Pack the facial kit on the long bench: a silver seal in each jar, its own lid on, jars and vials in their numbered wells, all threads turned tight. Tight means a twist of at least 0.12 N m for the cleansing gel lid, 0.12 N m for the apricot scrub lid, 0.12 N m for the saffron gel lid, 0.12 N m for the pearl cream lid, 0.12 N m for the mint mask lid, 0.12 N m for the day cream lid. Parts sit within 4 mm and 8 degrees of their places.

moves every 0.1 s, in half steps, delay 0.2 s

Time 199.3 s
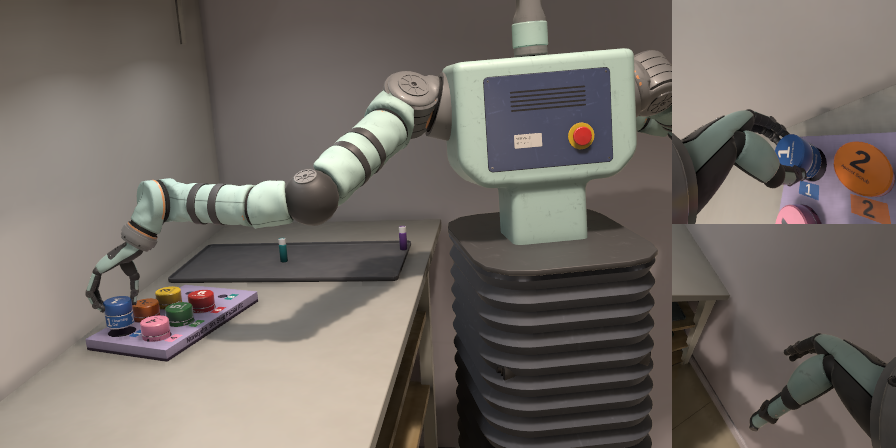C514 R617596714500600500494500600080t513490603i518589604m503590605e690573691 L391619588500600500596500530041t513487604i520433605m504433605e483572569

L502514500t502460485m501521493
L502508500
L502502500
hold
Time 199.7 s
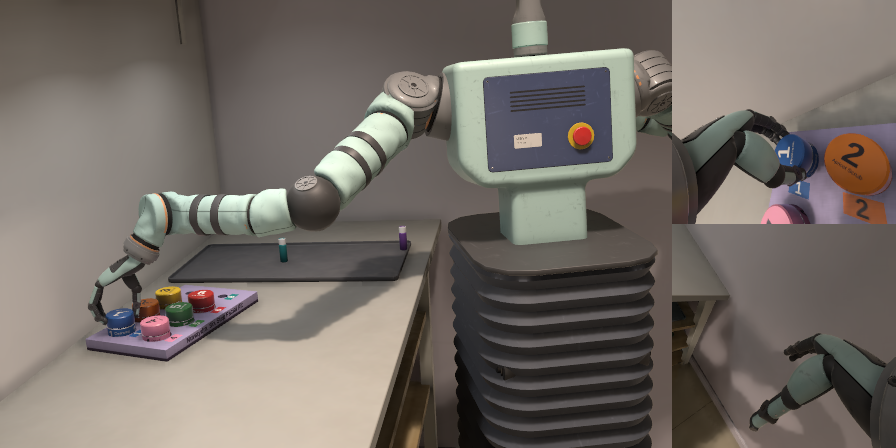C514 R617596714500600500494500600080t513490603i518589604m503590605e690573691 L391624588500600500596500530041t512487604i521434605m505433605e483575570

L502498498
hold
hold
L502506498t506460485
L502514498500502500500
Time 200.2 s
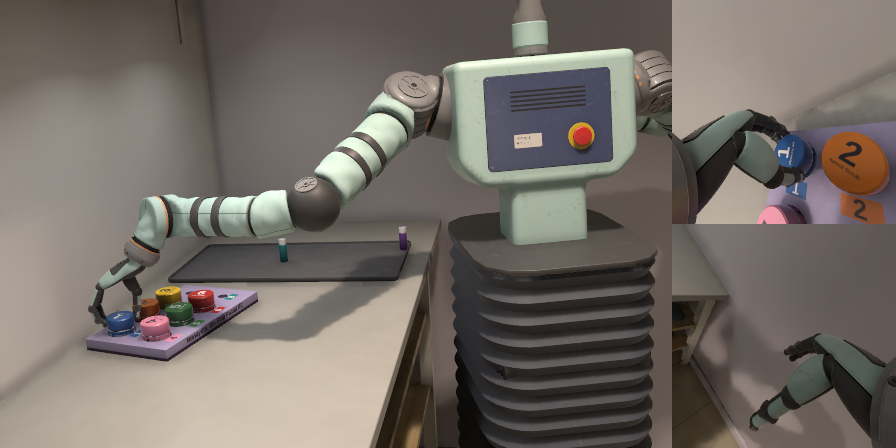C514 R617596714500600499494501600080t513490603i518589604m503590605e690573691 L391625588500600500596500529041t510487604i521434605m507433605e483575571

L502516498500508500500
L502518498500520500500
L502520498500546498500
L502520496500570498500
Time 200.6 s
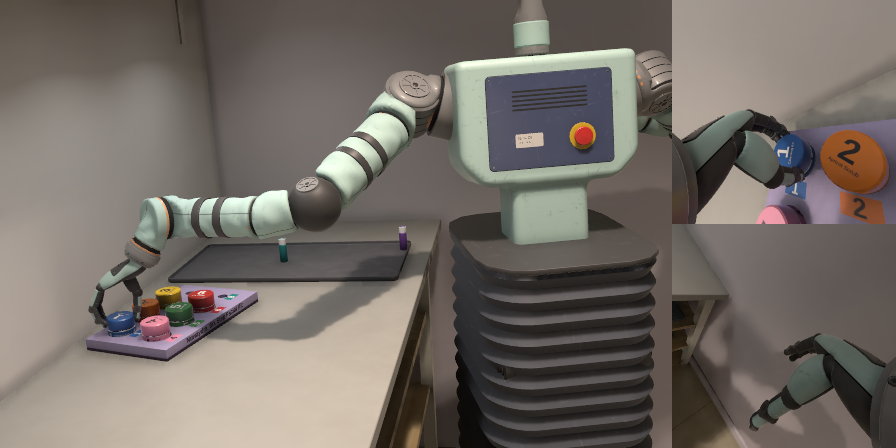C514 R618596714500600499494501600080t513490603i518589604m503590605e690574691 L391625588499600500596501527041t510487604i521434605m507433605e483576571

L501520494500582498500e498492496
L499520494500588498500e486510517
L499518494500590498500e469518537
L499518494500586498500
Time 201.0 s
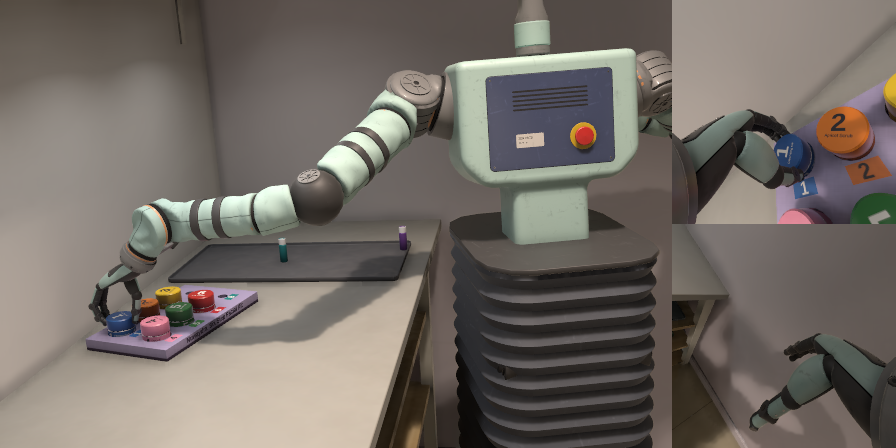C514 R618597714500600499494501600080t513490603i518589604m503590605e690574691 L391625588500600500598500480041t510486604i521433605m507432605e484572568

L498518496500568500500
L500518496500544500500
L500518498500522498500
L500518498500508498500
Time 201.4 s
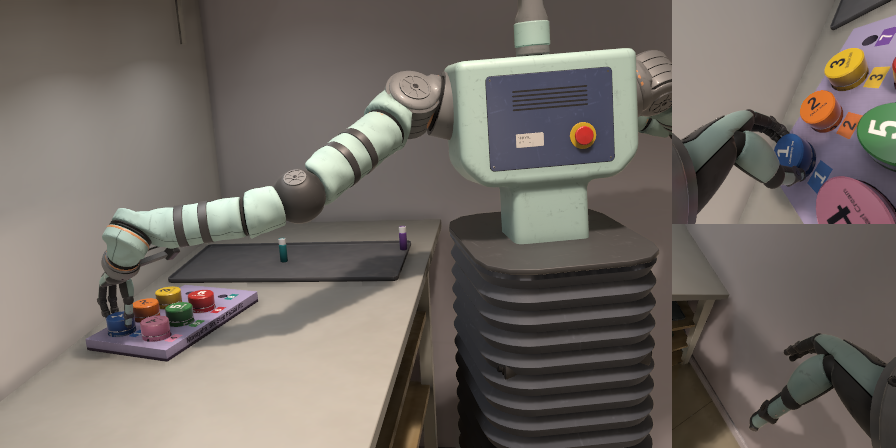C514 R618597714500600499494501600080t513490603i518589604m503590605e690574691 L391626587499600500569500428041t512487604i521433605m507433605e475573577

hold
hold
L502504498
L502492498
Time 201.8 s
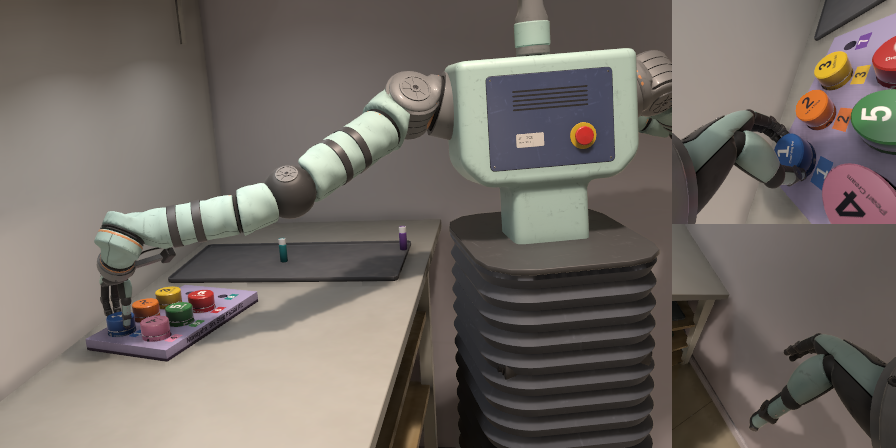C514 R618597714500600499494501600080t513490603i518589604m503590605e690574691 L391626587499600500562501422041t512487604i521433605m506433605e473572580

L500490498500492500500
L502488498500478500500
L504490500500454500500
L504492500500430500500
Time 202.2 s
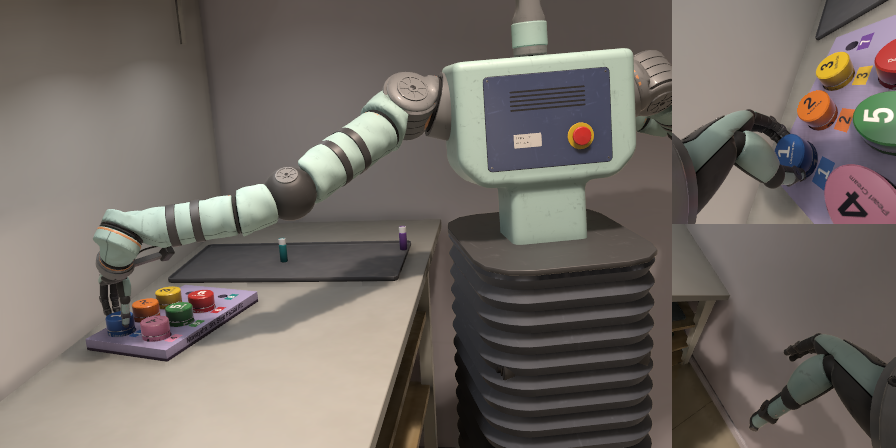C514 R617596714500600500494500600080t513490603i518589604m503590605e690574691 L390625587500600500564500423041t512487604i521434605m507433605e474571578

L504494500500418502500
L504496502500412502500
L502498504502410500500t506460485m498521494e509488487
L500498502502410502500
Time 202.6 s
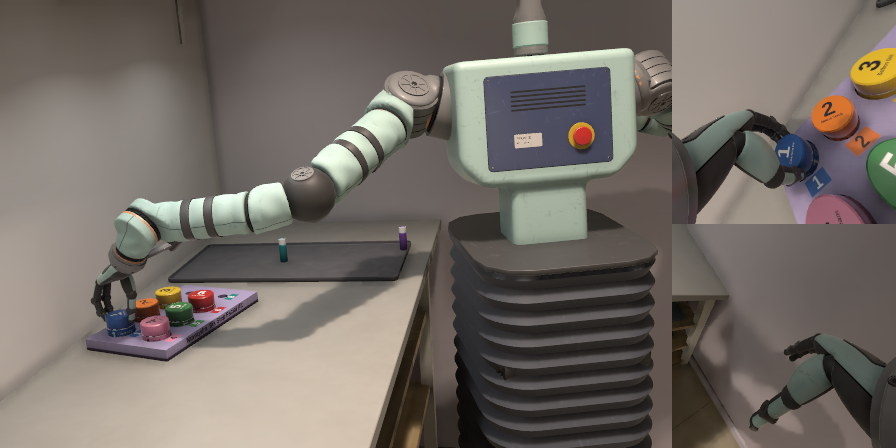C514 R617596714500600500494500600080t513490603i518589604m503590605e690573691 L391624587500600499592499462041t511487604i521434605m507433605e483570568

L500496500500408502500
L500492500500412502500
L500492500500432502500
L502496498498454500500
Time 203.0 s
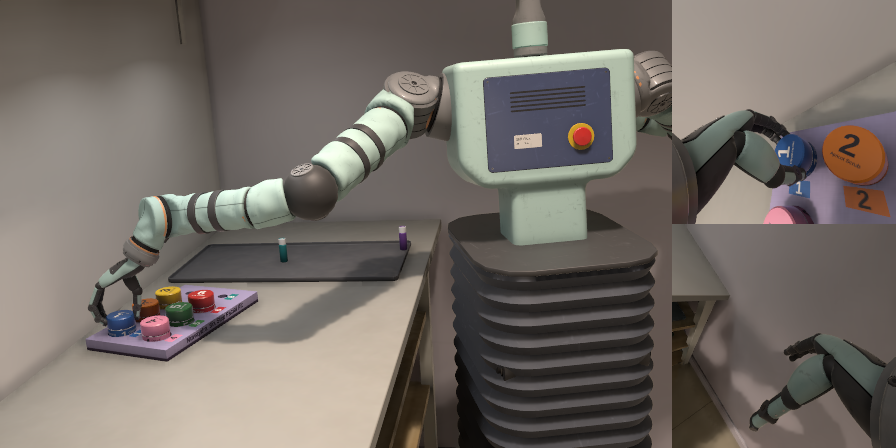C514 R617596714500600500494500600080t513490603i518589604m503590605e690573691 L391624588500600500596499529041t513487604i521433605m505433605e482570568

L502496498500476500500
hold
hold
hold
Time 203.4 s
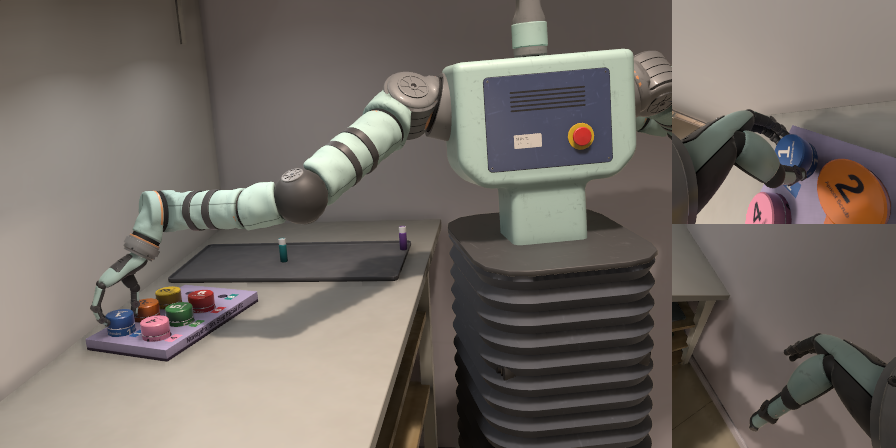C514 R617596714500600500494501600080t513490603i518589604m503590605e690573691 L390624588499600500579501562041t513487604i521433605m505433605e479572573

hold
hold
L502498498
hold
hold
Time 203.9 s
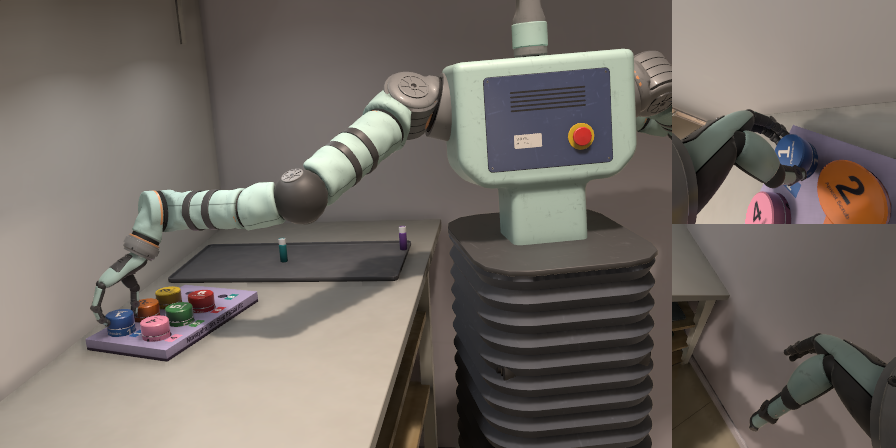C514 R617596714500600500494501600080t513490603i518589604m503590605e690574691 L390624588499600500579500562041t513487604i521433605m505433605e478572573

Lt503460485m500521493
hold
L502504500
L502518500
L502522500500504500500
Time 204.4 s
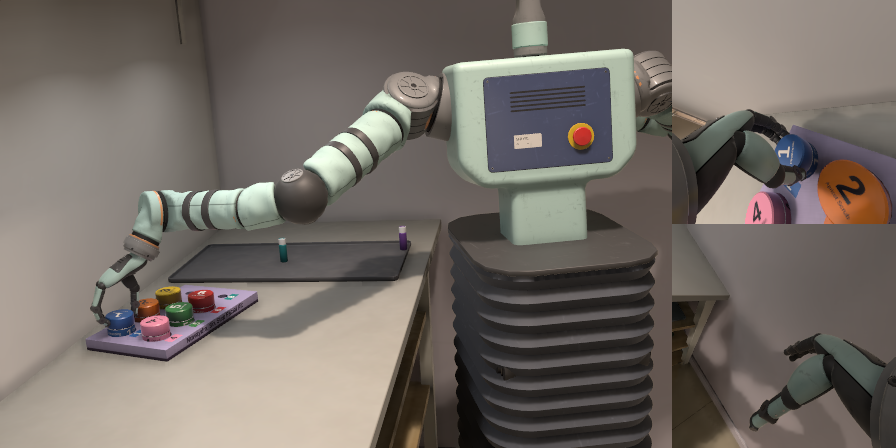C514 R617596714500600500494500600080t513490603i518589604m503590605e690573691 L391624588499600500579500562041t512487604i521433605m505433605e478572573

L504520498500514498500
L502522498500534498500
L502522498500560498500
L502522498500578498500
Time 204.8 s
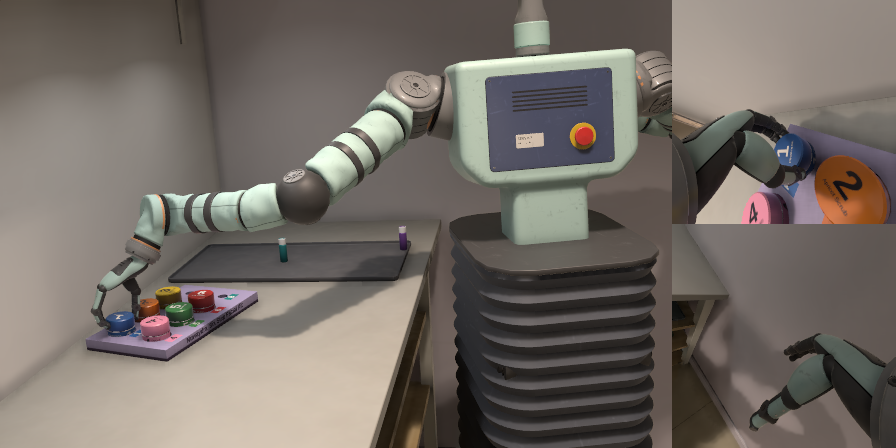C514 R618597714500600499494501600080t513490603i518589604m503590605e690574691 L391626588499600500581501558041t513486604i521433605m505433605e479573573

L502524498502588498500
L502522498502594496500t501461485
L500522496500594498500
L498522496500592500500
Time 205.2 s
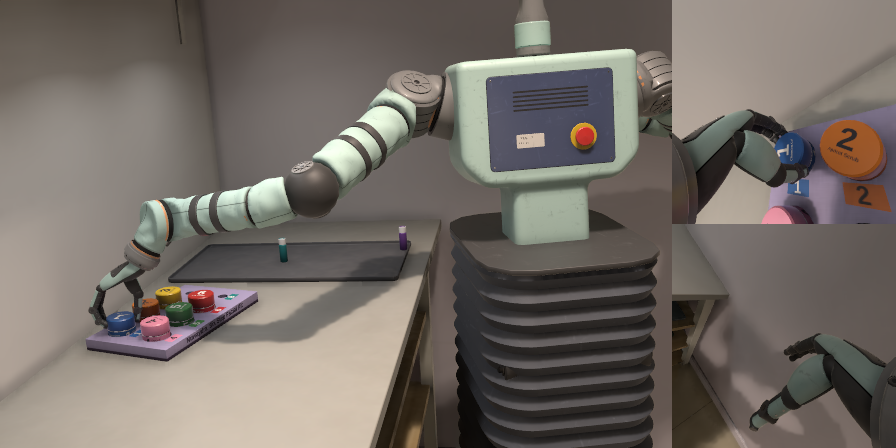C514 R618596714500600499494500600080t513490603i518589604m503590605e690574691 L391626587500600500600500508041t517486604i520432605m504433604e483568567

L498522498500594498500
L500522500500582500500
L500522502500560500500
L502520502500536498500
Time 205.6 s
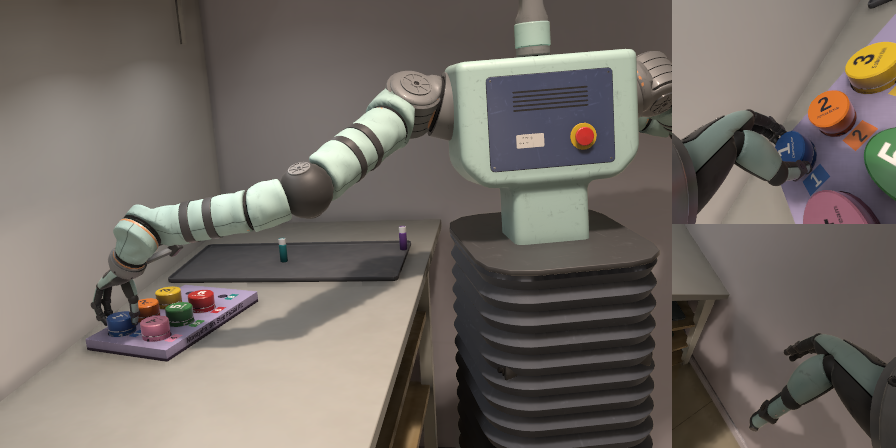C514 R618596714500600499494500600080t513490603i518589604m503590605e690574691 L390626587500600500582500443040t522486604i519432605m504435604e479570572

L504520502500516498500
L504520500
hold
hold
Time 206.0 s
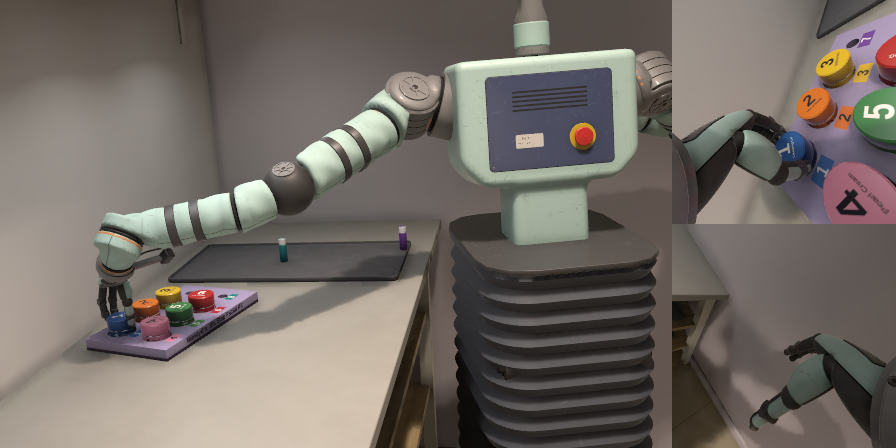C514 R617596714500600500494500600080t513490603i518589604m503590605e690574691 L390626587500600500563501422039t523486604i519432605m503435604e472570579

L504508500498496500500t496480496i500511499m501509498
L504498498500488500500t501500500i500500501m500501500
L504498498500484498500t501501500i500499500m500499500
L504498500500486500500t501501500i500499500m500499500
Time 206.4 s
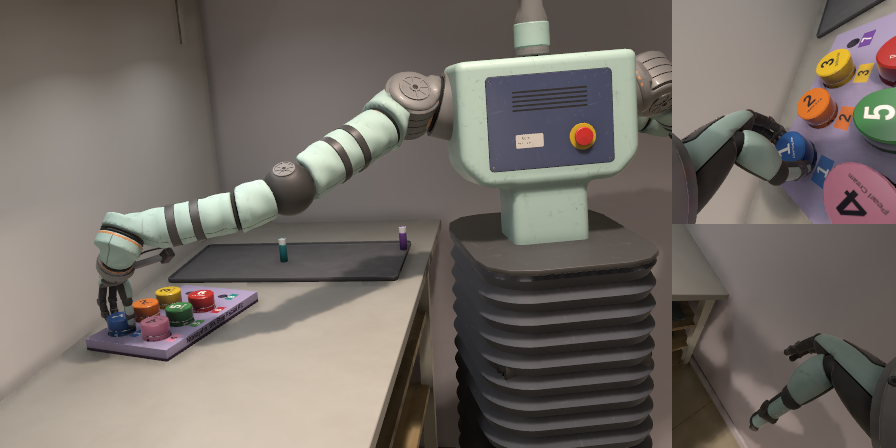C514 R617596714500600499494501600080t513490603i518589604m503590605e690574691 L390626587499600500565500424040t523486604i519432605m503435604e473570578

L504496502500492500500t500501500i500499500m500499500
Lt500502500i499498500m500498500
L502494500t496509500i500493500m501492501
L502490498t493507500i501495500m502490501
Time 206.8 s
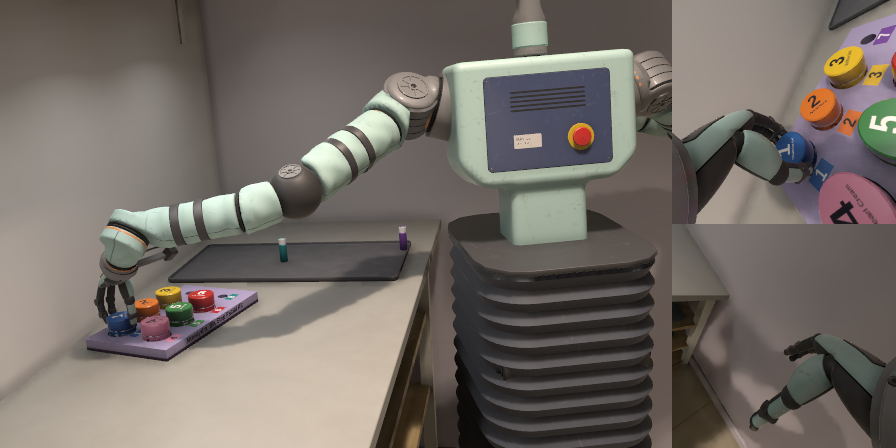C514 R617596714500600500494500600080t513490603i518589604m503590605e690573691 L390626587500600500572500430045t523489604i519430605m503433604e476570574

L502484498t492504500i501498500m502495500
L504478502t494501500i501502500m501500500
L514464517500506500500t496500500
L525454534500514500500
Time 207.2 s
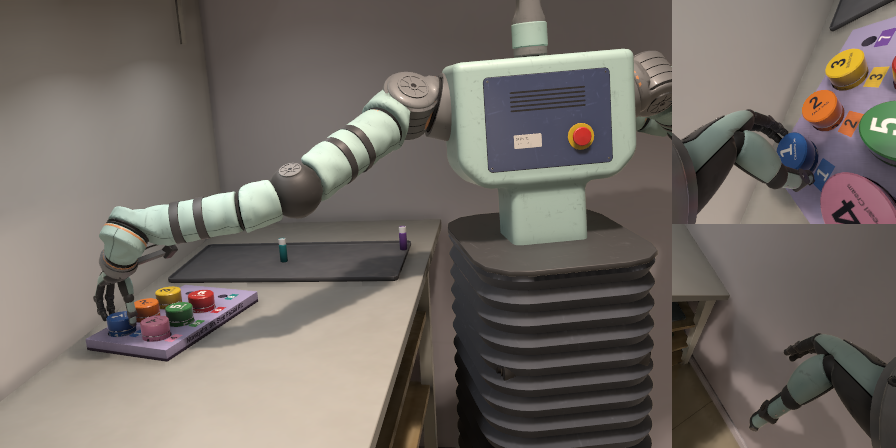C514 R617596714500600500494500600080t513490603i518589604m503590605e690573691 L390624587500600500572500430058t517495604i519424605m505424605e477569574

L542466562502526500500
L556484587502536500500
L563496595500540500500t499500500
L563498599500544500500
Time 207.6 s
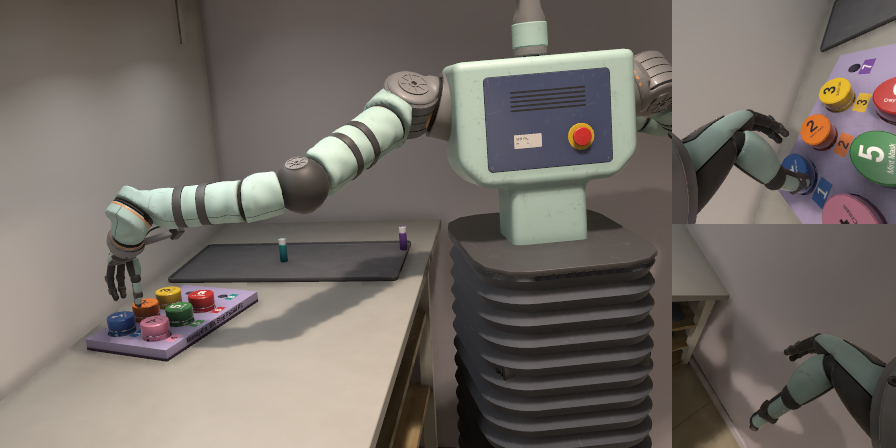C514 R617596714500600500494500600080t513490603i518589604m503590605e690573691 L395617595500600500564500423057t514495604i520426605m505426605e480567569

L565498598502548500500
L563496597502550498500
L563496599502552498500
L563496599502552500500
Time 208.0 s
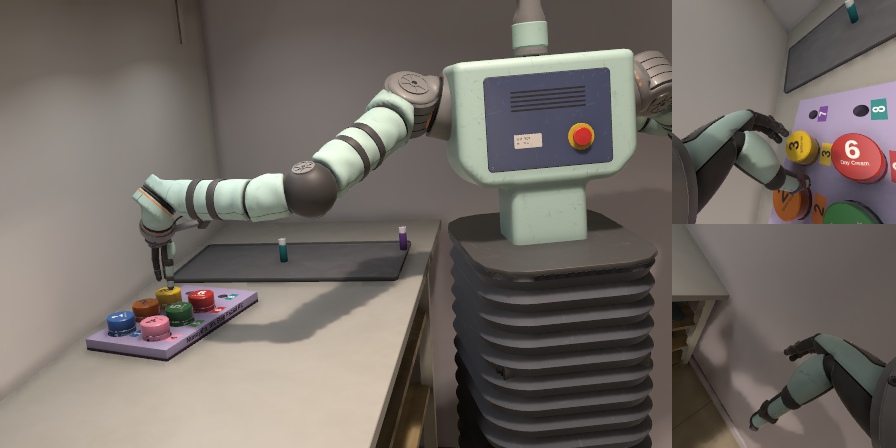C514 R617596714500600500494500600080t513490603i518589604m503590605e690573691 L409617616499600499536499407057t513495604i520426605m505426605e483568567

L563498597502554500500
L563498597502554498500
L563496599500554498500
L563496599500552498500
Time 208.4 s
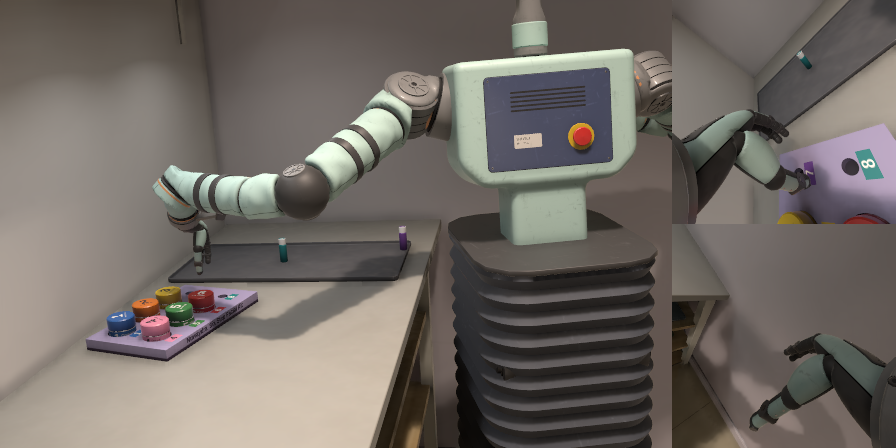C514 R617596714500600500494500600080t513490603i518589604m503590605e690573691 L423617637499600500497500400057t513495604i520426605m505426605e479570572

L563496597502550498500
L563496597502550500500
L565496596502548500500
L563494595502544500500e465510578
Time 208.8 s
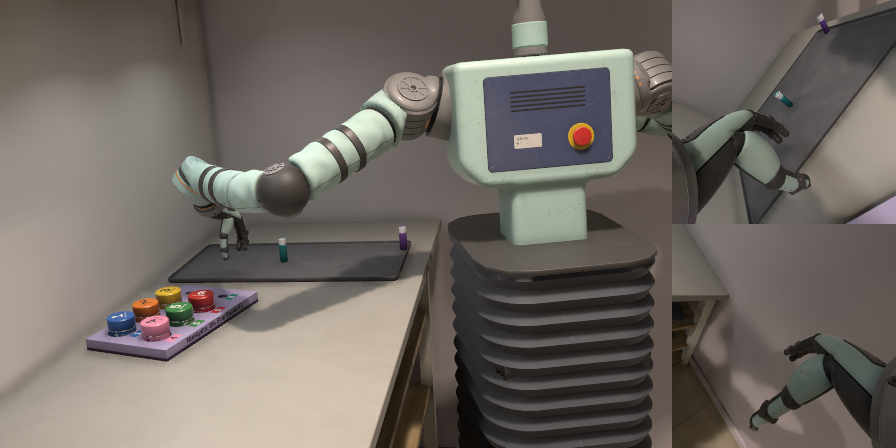C514 R617596714500600500494501600080t513490603i518589604m503590605e690573691 L437617659500600499459499409057t513495604i520426605m505426605e470571583

L561494591502540500500e469510581
L556494583500534500500e473506581
L544496564500526500500e482504566
L530496545502518500500
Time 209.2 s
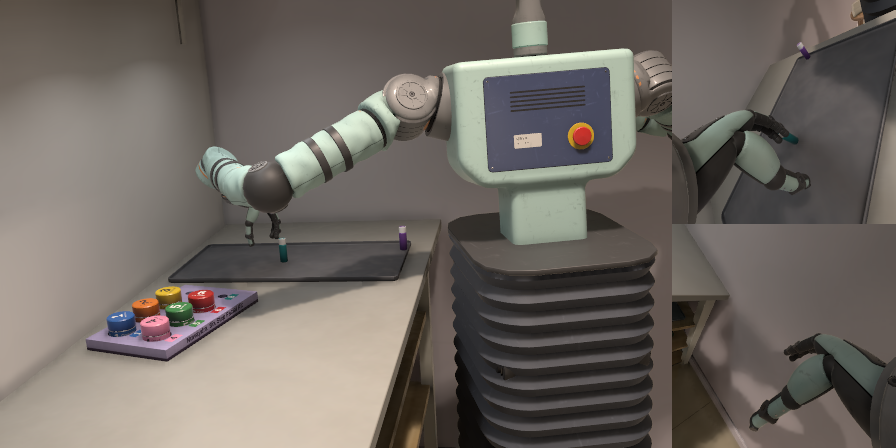C514 R617596714500600499494501600080t513490603i518589604m503590605e690573691 L451617680500600500430500428057t513495604i520426605m505426605e462572599

L518496526502510500500
L511496511
hold
L502496500
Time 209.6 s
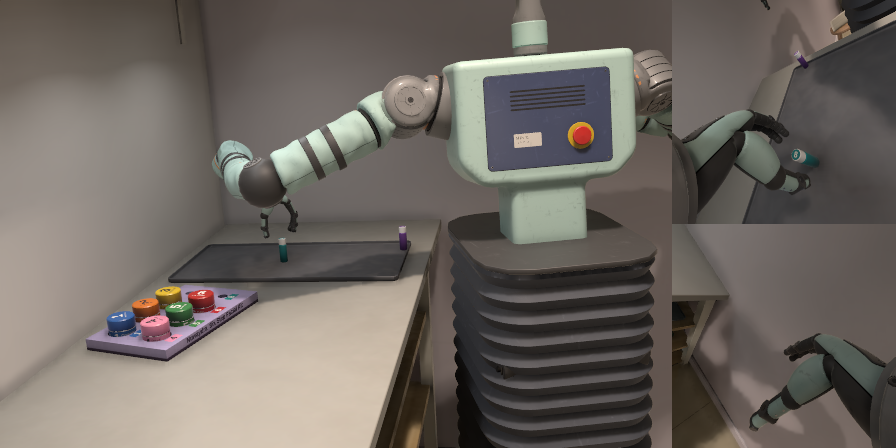C514 R617596715500600499494501600080t513490603i518589604m503590605e690573691 L458617691500600499420499439057t513495604i520426605m505426605e459572610

hold
hold
L502502498t500496500i500503500m501503500
L502510498t500493500i500505500m501505500
L502520498i500505500
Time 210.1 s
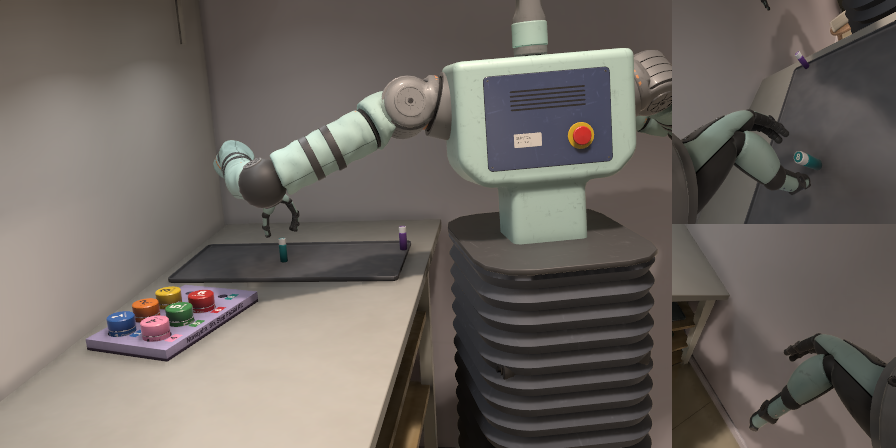C514 R617596714500600499494501600080t513490603i518589604m503590605e690573691 L458617692500600500420500439057t513495604i520426605m505426605e459573611

L502530498t500494500i500505500m500505500
L502530498t500496500i500505500m500505500
L500526498t500497500i500504500m500505500
L502520498t500491499i500504499m500504499
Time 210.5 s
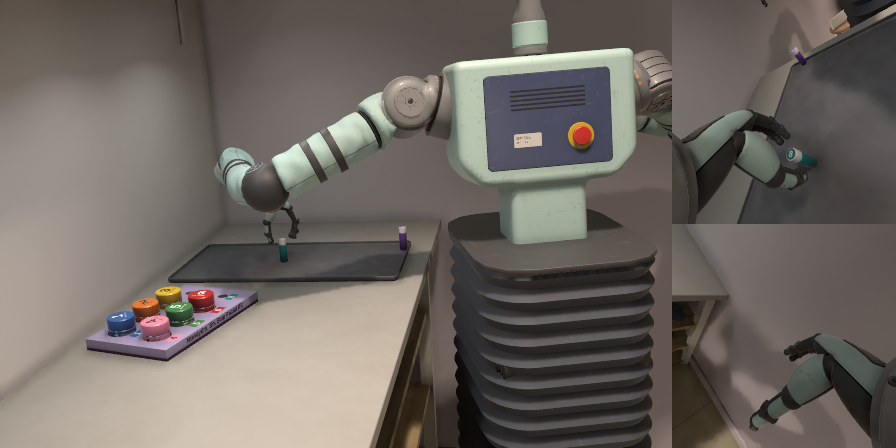C514 R617596714500600499494501600080t513490603i518589604m503590605e690573691 L458622692500600500420500439045t513489604i520432605m506431605e460576611

L502516498t500499500i500501500m500502500
L502510498t500492499i500505499m500504499
L502504498t500503501i500499501m500500501
hold
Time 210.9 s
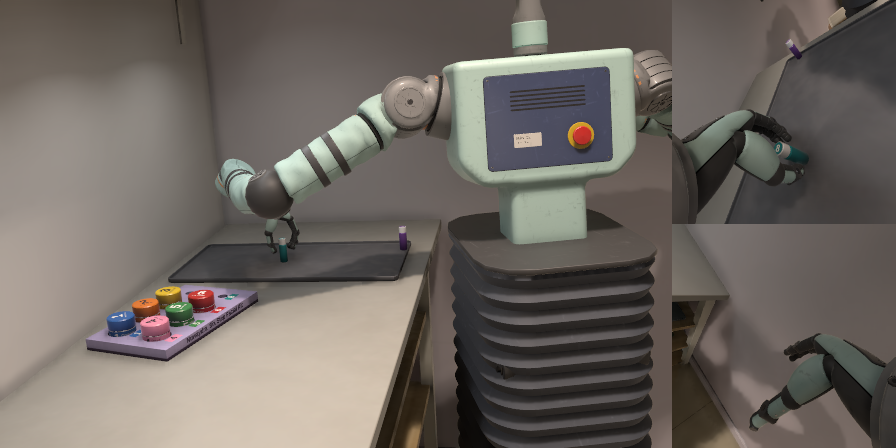C514 R617596714500600499494501600080t513490603i518589604m503590605e690573691 L458628692500600500420500439034t513483604i520437605m506436605e462579612

L502496500
hold
hold
Lt500496500i500504500m500503500
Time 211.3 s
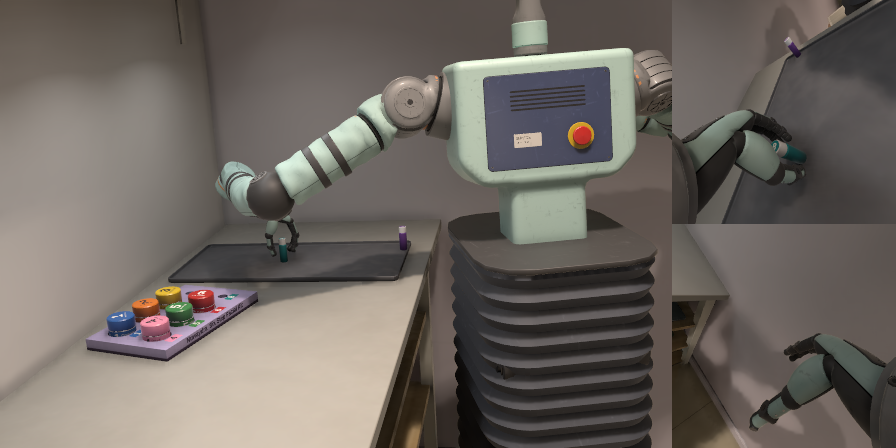C514 R617596714500600499494501600080t513490603i518589604m503590605e690573691 L458629692500600500420500439036t513485605i520436606m506436605e462579612

Lt500494500i500506500m500506500
Li500506500
Lt500495500i500507500m500506500
Lt500495500i500507500m500506500
Lt500495500i500507500m500506500
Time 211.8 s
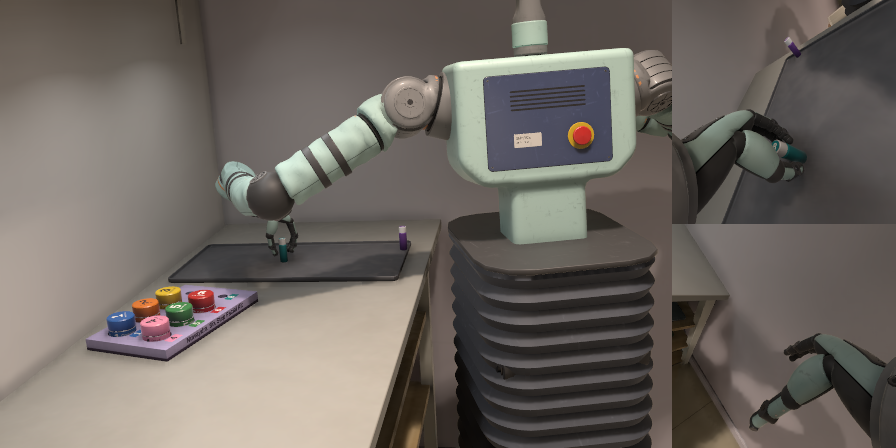C514 R617596714500600499494501600080t513490603i518589604m503590605e690573691 L458629692500600500420500439026t513480605i520442606m506442606e462579612

Lt500495500i500507500m500506500
Lt500495500i500507500m500506500
Lt500500499i500502499m500506499
Lt500496499i499504499m500502499
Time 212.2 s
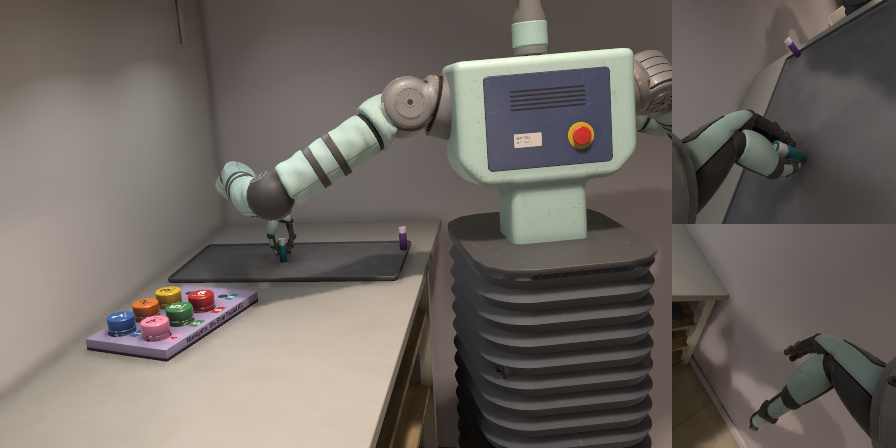C514 R617596714500600499494501600080t513490603i518589604m503590605e690573691 L458629692500600500420500439014t513475605i520449606m506449606e462579612

Lt500491497i499504498m499502498
Lt501487496i499506498m499503498
L502494498t501490497i499505498
L502488498t501491498
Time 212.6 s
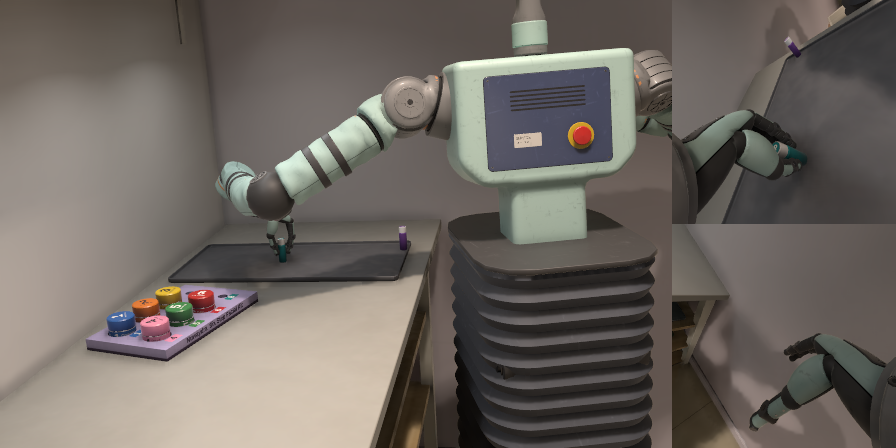C514 R617596714500600499494501600080t513490603i518589604m503590605e690573691 L458629692500600500420500439012t512475605i520451606m505450605e462579612

L502478496
L499456486t501491498
L491440471
L479442442t501490497i499506498
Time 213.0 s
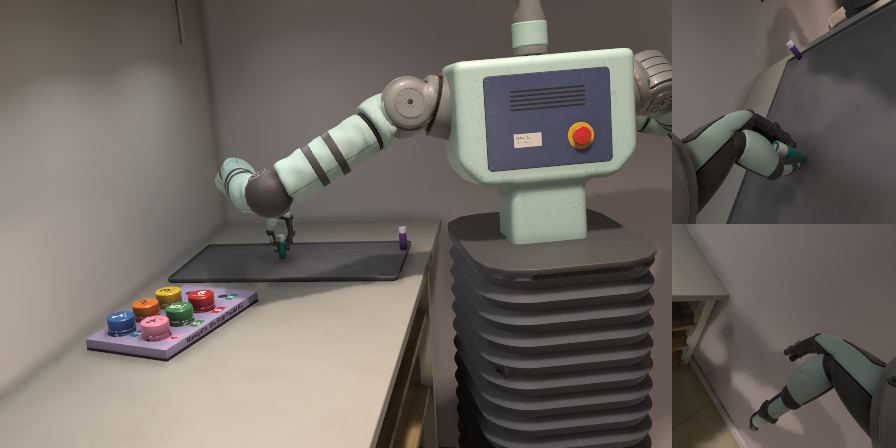C514 R617596714500600499494501600080t513490603i518589604m503590605e690573691 L458625691500600500421500439011t513474604i520451606m505450605e462578612

L468454413t501489497i499507498m500504498
L460470395t502488497m500505498
L458484387
L457492385e526490435
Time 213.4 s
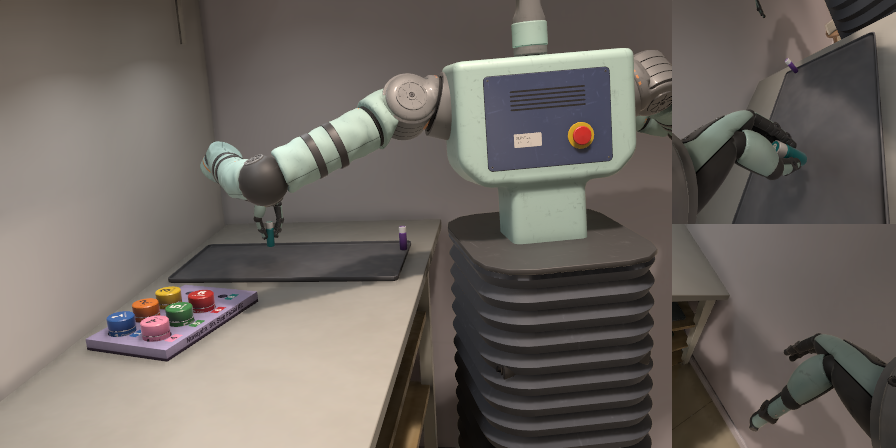C514 R617596714500600499494501600080t513490603i518589604m503590605e690573691 L452614677499600500421500439011t513474604i521451606m505450605e461569601

L457496385
L455498384
L455500384
L460504391
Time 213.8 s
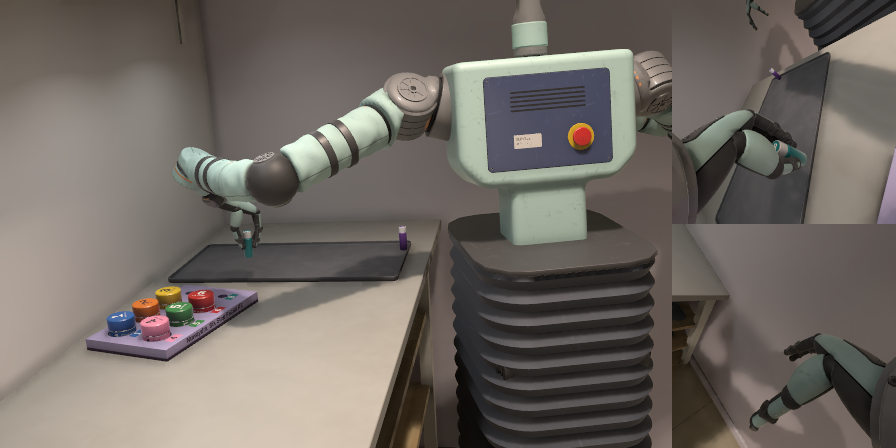C514 R617596714500600499494501600080t513490603i518589604m503590605e690574691 L442613652500600501421500439011t513474605i521451606m505450605e466566586

L465508403
L473516426
L484520453
L494514476
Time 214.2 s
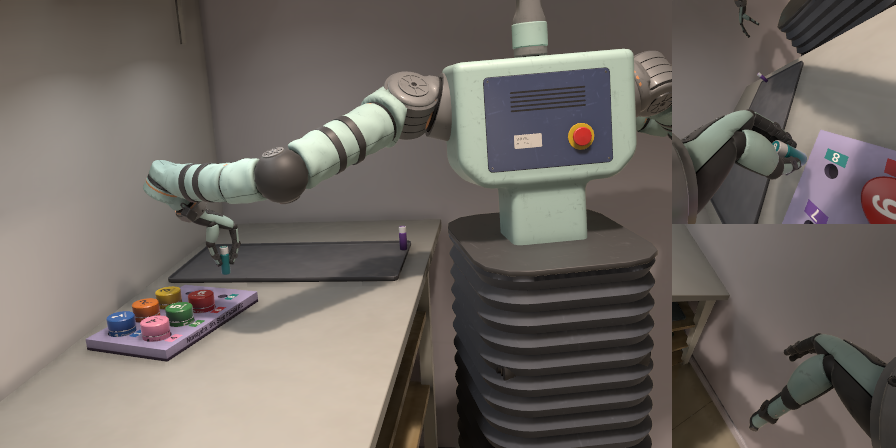C514 R617596714500600500494500600080t513490603i518589604m503590605e690574691 L433615630500600501421500439011t513474605i521451606m505450605e471563578

L499506492
hold
L502498498
hold
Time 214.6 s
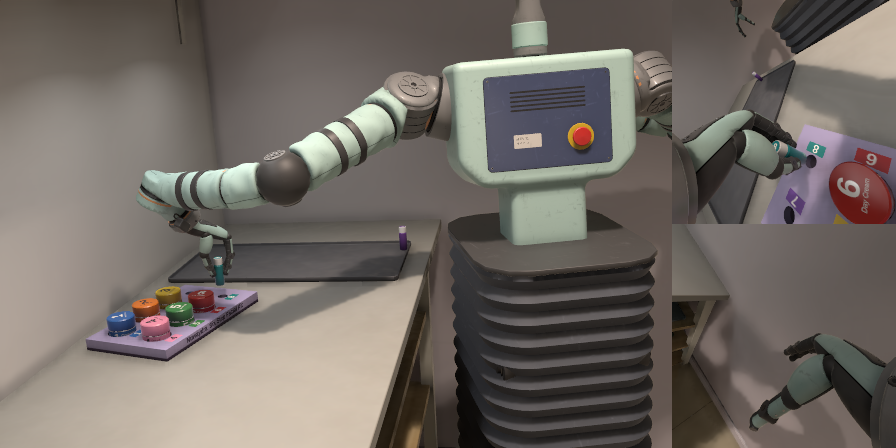C514 R617596714500600499494501600080t513490603i518589604m503590605e690574691 L431618626500600500420500439011t513474605i521451606m505450605e472564577

hold
L506502501493500509500
L510508503486500519500
L512512505482500524500
L513516507480500526500
L511518505482500522500
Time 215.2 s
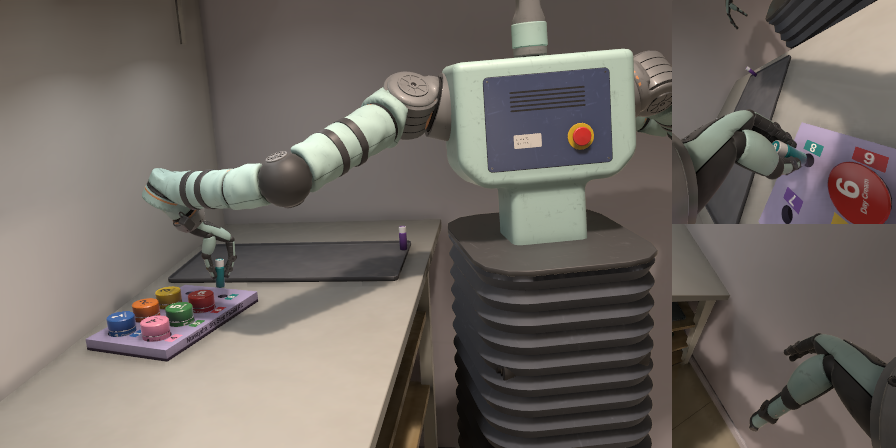C514 R617596714500600499494501600080t513490603i518589604m503590605e690573691 L432619626493600494421491440011t513474605i521451606m505450605e473565576

L508516503488500517500
L506510503
L506506501
L504504500505500493500i498508497e503516506
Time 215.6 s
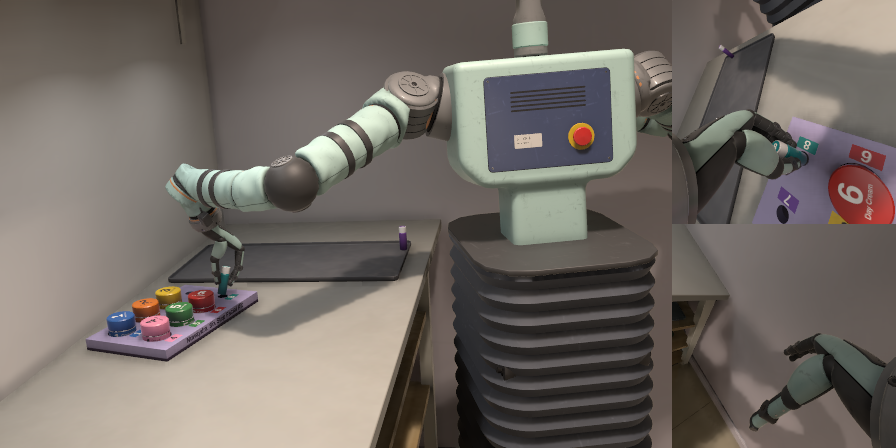C514 R617596714500600499494501600080t513490603i518589604m503590605e690574691 L433624627476595481424470442011t513474605i521451606m505450605e475567574

L500502498513502485500
L495504492518500478500
L493506491520500476500
L491508493518500476500
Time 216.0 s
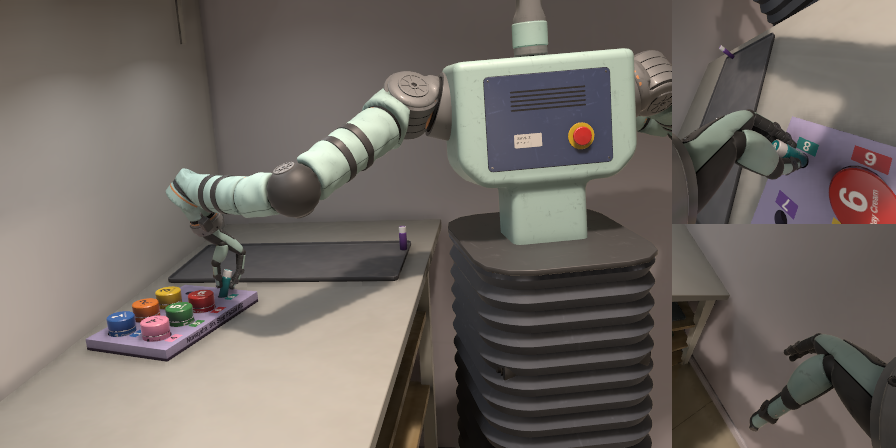C514 R617596714500600500494500600080t513490603i518589604m503590605e690574691 L433625627481597485423476442011t513474605i521451606m505451605e476570575

L493506493516500478500
L497502494
hold
L502496498500500500500
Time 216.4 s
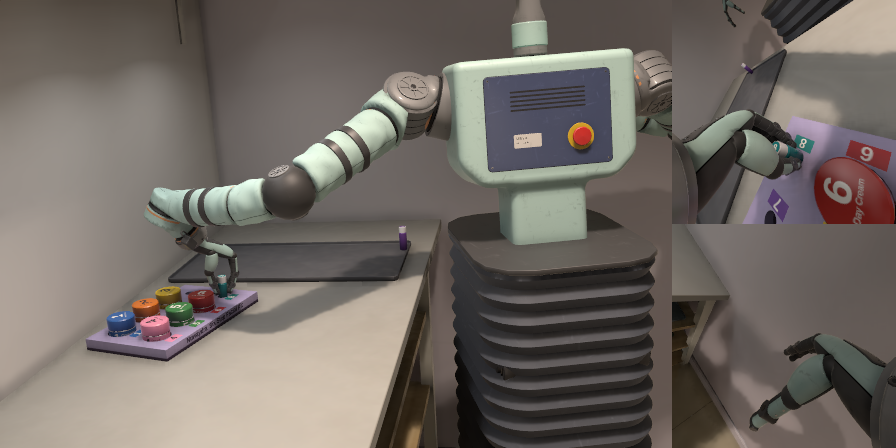C514 R617596714500600499494501600080t513490603i518589604m503590605e690574691 L432628626499600499420498440011t513474605i520451606m505451605e473571579

hold
hold
Lt501491497i499505498m500503499
Lt500497499i499502499m500501499
L502494498t500501500i500499500m500499500
